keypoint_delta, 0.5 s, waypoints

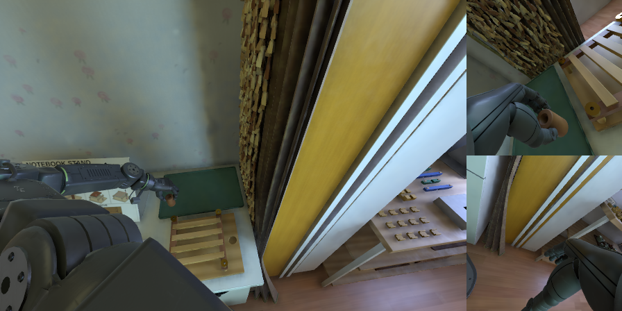R 312 862 -93, -3 100 -9, 31 10 95, 81, tips 13 -10 103, 18 89 104, 3 90 105, -11 90 102, -24 88 86. L -264 662 420, -1 100 0, -92 -1 -38, 24, tips 13 -21 104, 20 -58 105, 5 -58 105, -8 -35 48, -18 -34 44. Base. Head 35 45. Camera 1554, 0 70 71, 100 0 0

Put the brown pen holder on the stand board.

R500500500501500500501500500 L550492477515500501483500497t501483495i498509497m500509497r500500500l500500500 B500500500 E499500
